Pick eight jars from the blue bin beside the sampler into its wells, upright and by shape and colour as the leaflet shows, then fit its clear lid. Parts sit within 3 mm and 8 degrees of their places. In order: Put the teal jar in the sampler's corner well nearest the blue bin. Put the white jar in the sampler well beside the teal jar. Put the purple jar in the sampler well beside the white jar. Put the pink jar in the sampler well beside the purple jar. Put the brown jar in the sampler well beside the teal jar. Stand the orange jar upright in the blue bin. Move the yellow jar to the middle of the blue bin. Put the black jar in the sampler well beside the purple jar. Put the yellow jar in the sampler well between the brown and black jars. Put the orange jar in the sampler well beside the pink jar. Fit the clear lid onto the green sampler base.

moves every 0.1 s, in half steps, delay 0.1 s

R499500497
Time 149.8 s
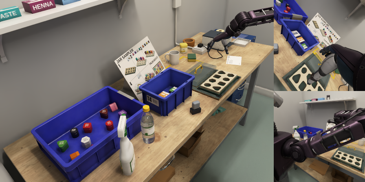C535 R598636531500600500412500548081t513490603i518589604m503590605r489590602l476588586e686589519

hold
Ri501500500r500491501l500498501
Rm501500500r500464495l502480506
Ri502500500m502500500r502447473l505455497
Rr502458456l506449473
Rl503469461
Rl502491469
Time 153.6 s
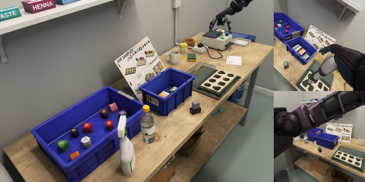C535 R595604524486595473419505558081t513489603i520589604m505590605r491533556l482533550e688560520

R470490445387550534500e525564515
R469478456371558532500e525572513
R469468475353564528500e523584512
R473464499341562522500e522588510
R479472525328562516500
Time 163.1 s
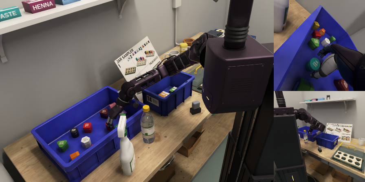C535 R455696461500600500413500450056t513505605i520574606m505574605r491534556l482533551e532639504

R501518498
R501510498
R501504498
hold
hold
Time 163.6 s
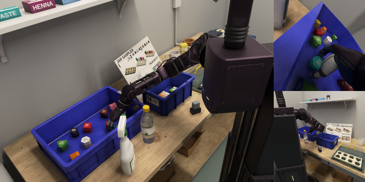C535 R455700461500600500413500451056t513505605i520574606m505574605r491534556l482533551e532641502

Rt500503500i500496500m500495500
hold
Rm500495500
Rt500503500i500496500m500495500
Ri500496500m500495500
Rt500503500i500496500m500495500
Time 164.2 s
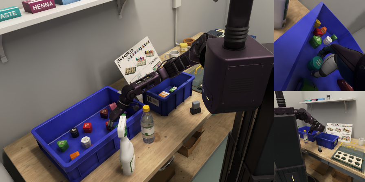C535 R454700461500600500413500451047t513508605i520568606m505567605r491534556l482533551e532641502

Rt500503500i500495500m500495500
Rt500503500i500495500m500495500
Rt500504500i500494500m500495500
Rt500504500i500494500m500499500
R501494496t500500499i500494500
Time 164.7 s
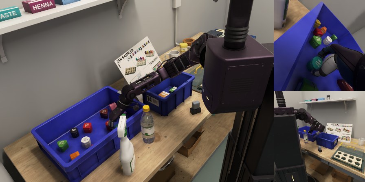C535 R454700461500600500413500451037t513511605i520561606m505561606r491534556l482533551e532641502

R501470498t500507499i500497499m500496499r500500499l500500499
R499440502501502504500t501515498i499494498m500493498r500500497l501500498
R497418514495508520500t501516498
R495414528490514535500l501500498
R495426539487520544500t501517497i499492498m500492497r500500498l501500498
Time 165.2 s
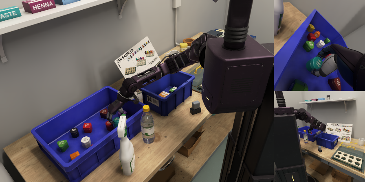C535 R453686463490600498412490454035t513512605i520560605m505560605r492534554l482533549e535638506

R494438542487524551500t501518497i499490498m500491497r500500498
R498444550491528552500t502520496m500490497r500500498l500500498e582532496
R507446561494534549500r500500498l500500498e591550476
R524446580498540537500r500500498e592550466
R539446596501546523500t501520496r500500498l500500498
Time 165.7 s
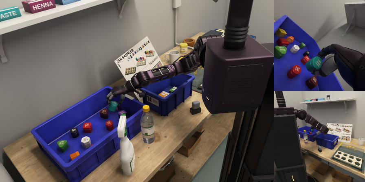C535 R452669477449586497416449479034t513513605i520560606m505559605r492533551l482533546e554642509

R556454603503548503500
R566464605501546485500
R575470603496544475500r500501498l500501499
R580474599491540470500
R586480595486536466500
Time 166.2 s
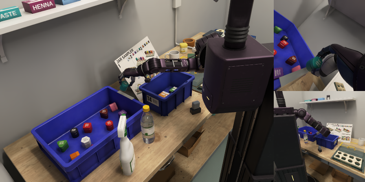C535 R469658506457589516412455515034t513513605i520560606m505559605r492534548l482533544e572642508

R589484592482534466500
R594486591481532470500
R597486588479530474500
R603488583477528480500r500501499l500501499
R608492579477526486500
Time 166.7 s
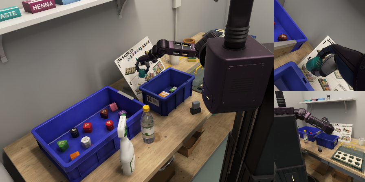C535 R494655530486599507412484546034t513513605i520560606m505559605r492534548l482534543e586629513

R614494575480522495500
R619496568482520502500
R625498561487516508500
R624502553492514512500e552526440
R628508546493512515500e544534433
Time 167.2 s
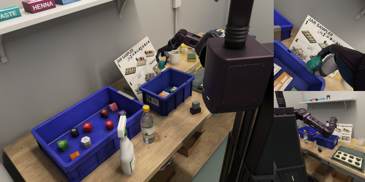C535 R525653549485599493422492562034t513513605i520560606m505559605r492535547l482535542e603628504

R630516534495510515500
R628524520501508511500
R626532509503508505500
R622542495505510497500
R616550482506510489500
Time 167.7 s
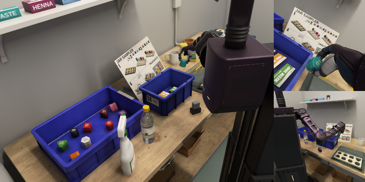C535 R560660556474596493429485569034t513513605i520560606m505559605r492535547l482535542e615634486

R607560471505510480500
R603568463505512474500e514518435
R594576458504516470500e500532430
R580580457503520472500e496530437
R550576471501516479500e491524457
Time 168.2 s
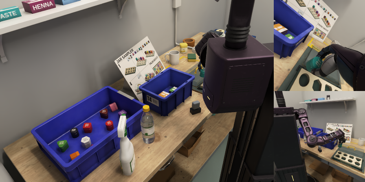C535 R589678548493600500436496577034t513513605i520560606m505559605r492535547l482535542e620638468

R520562486499510489500
R503536497
hold
hold
hold
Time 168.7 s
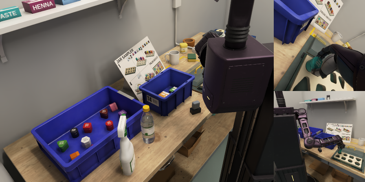C535 R594689545500600500441500581034t513513605i520560606m505559605r492535547l482535542e618643462

hold
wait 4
R496498499
hold
hold
hold
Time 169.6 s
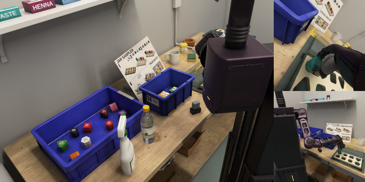C535 R594689546500600500441500581034t513513605i520560606m505559605r492535547l482535542e618643462

R496500499
R496504501503500497500
R497508503506500496500
R497508503
R497508501
R496510499
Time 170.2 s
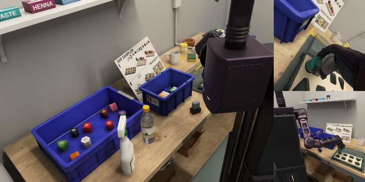C535 R593691547502600503441499581034t513513605i520560606m505559605r492535547l482535542e617644462

R497510497
R499510497
R499512497
R496512499
R496510499
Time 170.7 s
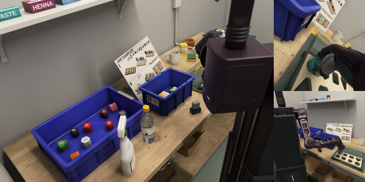C535 R593694547502600502441499581034t513513605i520560606m505559605r492535547l482535542e616645462

R499508497t503520496i498490497r499501500
R499508497
hold
hold
Rt500517497i499491498m500492497
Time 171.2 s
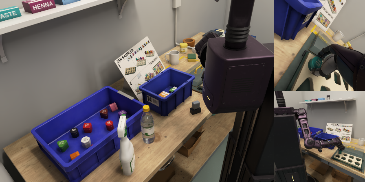C535 R593696547502600503441499581034t514513605i520560605m505559605r491536547l482535542e616645462

Rt500507499i500496499m500497499
Rt500499500i500501500m500501500
Rt500497500i500503500m500503500
Rt500496500i500505500m500505500
R499500497t500489500i500514500m500516500r500499503l501499502
Rt499493500i500512500m500513500l500499504
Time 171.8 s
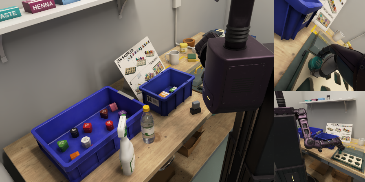C535 R593696547502600503441499581043t514508605i520564605m505563605r491536547l482535542e615646462

Rt499498500i500507500m500508500r501498504l500499503
Rr500499504l500499505
R496474499r500500503
R494442498500498500500r500500503
R485408495500492500500
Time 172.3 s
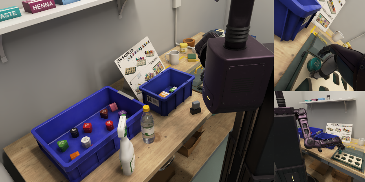C535 R593692547502600503441499580057t513504605i520574605m505574605r491534553l482533549e616645462

R468386494501484503500r500500502l501500501e528462516
R438390490501476504500
R408410486500468506500r500500501
R384438480499466508500
R371460475499464508500
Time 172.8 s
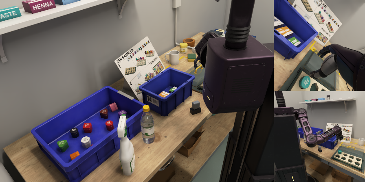C535 R578667544498600504426496567057t513504605i520574605m505574605r492534555l482533550e622636467

R366476471497466509500
R365484469495468509500
R368488466493472508500e464506564
R369490464490474509500e462496569
R366494459487476508500
